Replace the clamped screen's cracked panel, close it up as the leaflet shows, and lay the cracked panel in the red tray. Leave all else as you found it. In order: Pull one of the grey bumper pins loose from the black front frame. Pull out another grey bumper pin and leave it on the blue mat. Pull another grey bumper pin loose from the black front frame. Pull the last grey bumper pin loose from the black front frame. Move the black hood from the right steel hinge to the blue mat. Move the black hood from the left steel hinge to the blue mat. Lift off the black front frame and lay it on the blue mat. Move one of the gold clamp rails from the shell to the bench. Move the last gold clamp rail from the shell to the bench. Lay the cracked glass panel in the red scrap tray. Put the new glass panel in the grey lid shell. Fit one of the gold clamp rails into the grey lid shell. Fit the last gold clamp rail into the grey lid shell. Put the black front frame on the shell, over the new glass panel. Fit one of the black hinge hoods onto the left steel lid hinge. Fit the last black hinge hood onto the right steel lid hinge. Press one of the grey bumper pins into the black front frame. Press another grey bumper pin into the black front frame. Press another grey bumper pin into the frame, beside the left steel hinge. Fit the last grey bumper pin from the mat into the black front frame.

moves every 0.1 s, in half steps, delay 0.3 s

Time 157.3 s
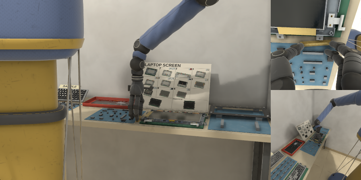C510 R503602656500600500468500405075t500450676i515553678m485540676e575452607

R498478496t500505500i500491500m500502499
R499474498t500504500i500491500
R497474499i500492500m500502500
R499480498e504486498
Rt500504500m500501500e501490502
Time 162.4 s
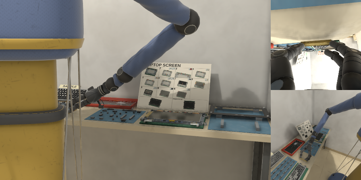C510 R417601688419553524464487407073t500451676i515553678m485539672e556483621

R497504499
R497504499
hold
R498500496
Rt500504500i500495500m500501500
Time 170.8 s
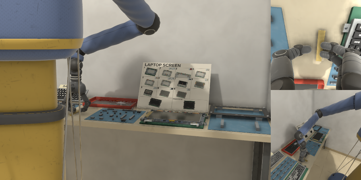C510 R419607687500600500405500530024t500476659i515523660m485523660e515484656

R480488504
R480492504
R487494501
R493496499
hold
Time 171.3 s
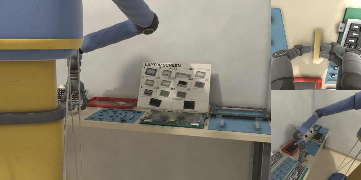C510 R417605688500600500405500530024t500476659i515523660m485523660e513483658

hold
R499502498
R499508498
R499512498
R499510498
R498508496
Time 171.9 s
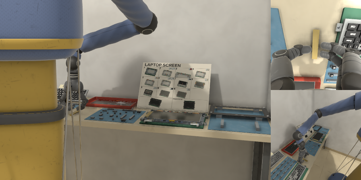C510 R415604689500600500405500530024t500476659i515523660m485523660e512483658

R498508496
hold
hold
Rt500505500i500496500m500496500
Ri500495500m500495500
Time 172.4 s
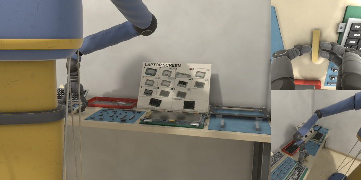C510 R415608689500600500405500530024t500476659i515523660m485523660e511485658

Rt500505500i500495500m500495500
Rt500503500i500495500m500495500
Rt500503500i500495500m500495500
Rt500498500i500500501m500500501
Rt500500498i500499499m500499499
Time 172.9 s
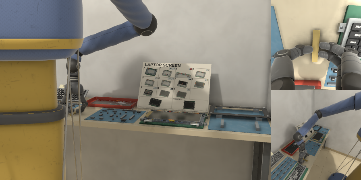C510 R416608689500600500405500530015t500481659i515518660m485518660e511485658

Rt500502498m500498498
Rt500502499i500498499
R499490498t500503499i500498499m500498499
R501480497e504486505
R513474494m500498500
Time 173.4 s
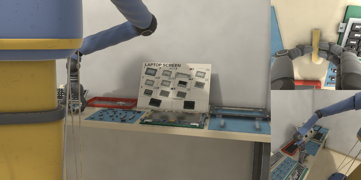C510 R415608689500600500405500530013t500481658i515516660m485516660e511485658

R527472492i500498500
R539472490
R545472487i500497499
R550478485
R555484485
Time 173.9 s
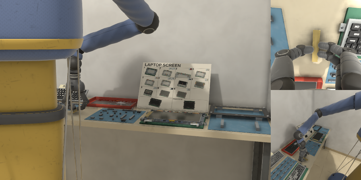C510 R419604688500600500405500530010t500482658i515515660m485515660e515482657

R558492483
R562496482
R566498480e555486465
R566496482e555480465
R566496482e554482463
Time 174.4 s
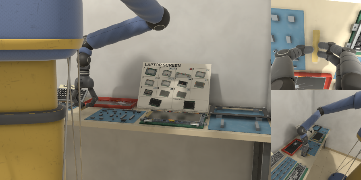C510 R431599685500600500405500530010t500482658i515515660m485515660e528478651

R566498480e551484462
R567498479
R566496480
R566498480
R566498480
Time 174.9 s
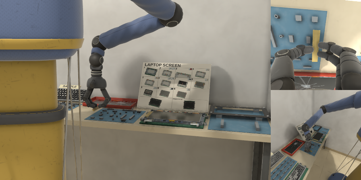C510 R450599680500600500405500530010t500482658i515515660m485515660e542473642

R566498482
R566496480
R567496479
R566496480e542476456
R566498482
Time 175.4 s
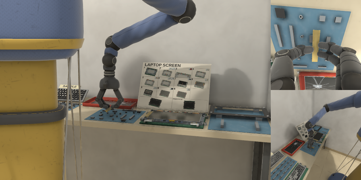C510 R467599675500600500405500530010t500482658i515515660m485515660e555469630

R566498482
R566498480
R566496480
R566496480
R567496479
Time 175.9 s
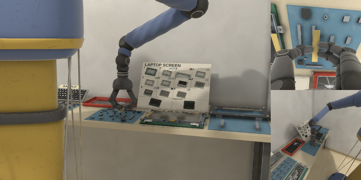C510 R485599671500600500405500530010t500482658i515515660m485515660e566464618

R568496481
R566498482
R566498482e527474458
R566496480
R566496480
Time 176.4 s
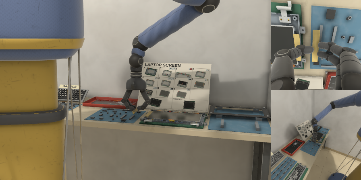C510 R503599666500600500405500530010t500482658i515515660m485515660e575459606

R565496478
R566496480
R566496482
R566496482
R567496479
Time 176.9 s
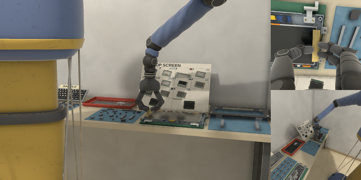C510 R521599661500600500405500530010t500482658i515515660m485515660e581453594

R566496480
R567498479
R566496480
R566496480
R566496480
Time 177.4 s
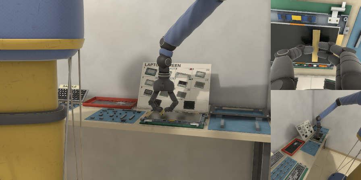C510 R539599657500600500405500530010t500482658i515515660m485515660e586448584

R566498480
R566496482502500499500
R568496481
R563496479
R562496482
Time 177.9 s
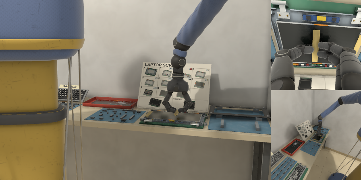C510 R556599652500600500405500530010t500482658i515515660m485515660e589443575

R556496484
R555498485
R554500483
R550500485
R541498489
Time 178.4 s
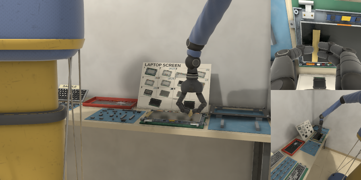C510 R573599648500600500405500530010t500482658i515515660m485515660e590439569

R529498492
R513496494
R505496496
R499496498
hold
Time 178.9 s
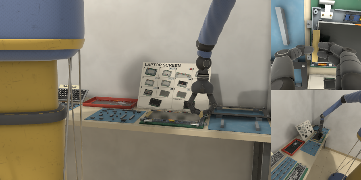C510 R585600645500600500405499530010t500482658i515515660m485515660e591437566

R497498499
R499504498499502498500
R499512498
R497516497500502500500
R497516497
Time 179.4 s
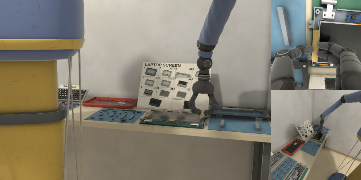C510 R586600645500600500405500530010t500482658i515515660m485515660e591437566

R497512497
R497506499
R499502498
R499502498
hold
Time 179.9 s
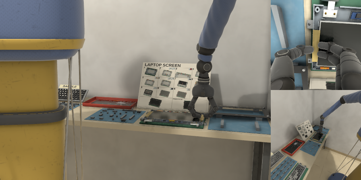C510 R586605644500600500405500531010t500482658i515515660m485515660e590440568

hold
Rt500502500i500499500m500499500
Rt500501500i500500501m500500501
Rt500498500i500502500m500502500
Rt500497500i500503500m500503500
Rt500495500i500505500m500505500
Ri500505501m500505501
